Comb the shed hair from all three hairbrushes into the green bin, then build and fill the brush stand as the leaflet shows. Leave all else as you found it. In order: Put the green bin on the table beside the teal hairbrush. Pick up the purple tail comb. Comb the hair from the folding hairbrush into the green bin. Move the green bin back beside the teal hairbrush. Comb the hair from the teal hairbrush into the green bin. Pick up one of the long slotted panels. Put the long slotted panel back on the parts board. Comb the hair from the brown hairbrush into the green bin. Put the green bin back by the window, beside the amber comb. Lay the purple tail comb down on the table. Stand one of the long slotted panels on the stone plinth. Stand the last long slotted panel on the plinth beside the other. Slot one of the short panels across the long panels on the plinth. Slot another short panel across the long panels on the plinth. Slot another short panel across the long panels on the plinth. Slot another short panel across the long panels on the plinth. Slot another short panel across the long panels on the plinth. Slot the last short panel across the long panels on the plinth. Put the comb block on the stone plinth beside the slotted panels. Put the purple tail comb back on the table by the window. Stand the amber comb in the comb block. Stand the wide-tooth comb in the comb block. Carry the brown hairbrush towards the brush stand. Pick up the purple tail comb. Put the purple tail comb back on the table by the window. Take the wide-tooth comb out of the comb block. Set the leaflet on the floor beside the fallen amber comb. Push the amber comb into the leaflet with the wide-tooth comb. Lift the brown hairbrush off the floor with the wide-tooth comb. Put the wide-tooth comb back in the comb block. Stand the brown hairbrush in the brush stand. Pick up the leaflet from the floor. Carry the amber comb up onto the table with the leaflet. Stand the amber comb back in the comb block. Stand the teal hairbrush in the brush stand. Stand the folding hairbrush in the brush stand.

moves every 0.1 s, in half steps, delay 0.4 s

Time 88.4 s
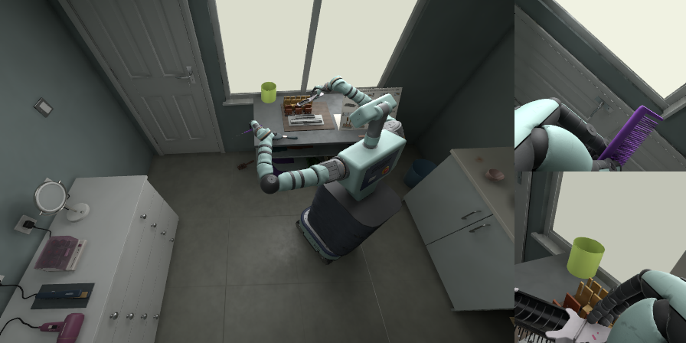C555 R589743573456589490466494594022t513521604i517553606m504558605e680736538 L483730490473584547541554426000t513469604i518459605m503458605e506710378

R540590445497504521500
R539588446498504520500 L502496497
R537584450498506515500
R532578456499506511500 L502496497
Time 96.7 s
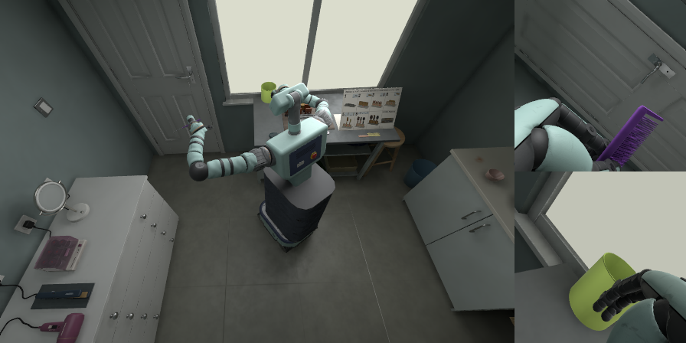C555 R520772614486598514469482593047t512510605i518569605m503569606e604748561 L387725501467582547547557433000t513469604i518459605m503458605e424698391

hold
hold
hold
hold
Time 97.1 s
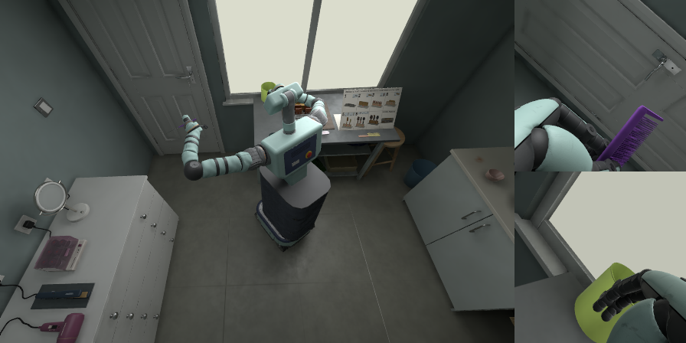C555 R515772615485598514469482593047t512510605i518569605m503569606e599748562 L382725502467582547547557433000t513469604i518459605m503458605e420698391

hold
hold
R505492511t500505500i500496500m500495500
R504488527501500498500i500495500
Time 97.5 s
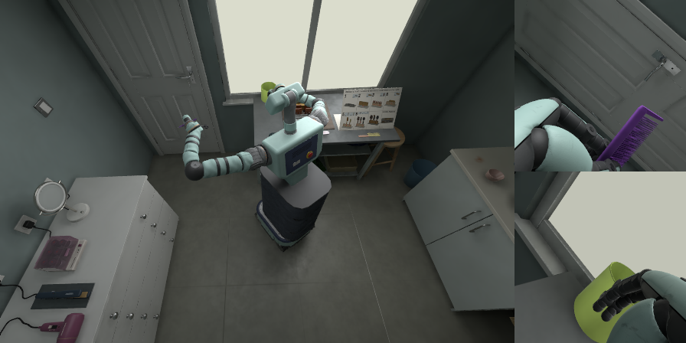C555 R515772615485598514469482593047t512510605i518569605m503569606e598748562 L383725502467582547547557433000t513469604i518459605m503458605e419699392

R508480546501500496500t500505500i500495500m500494500
R510474564502502494500t500504500i500495500m500495500
R514466581504502493500t500504500i500496500
R514466588504500493500m500498499
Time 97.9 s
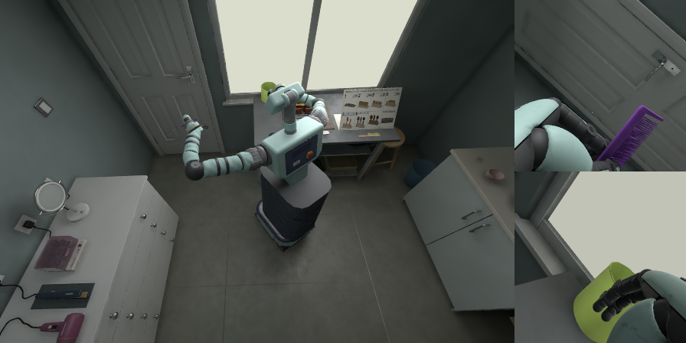C555 R515771616485598514469482593045t512510605i518568605m503568606e598748563 L383725501467582547547557433000t513469604i518459605m503458605e420699392

R514476581504500493500t500501500m500499500
R511490567503502495500t500501500
R507506548502502497500
R505516529
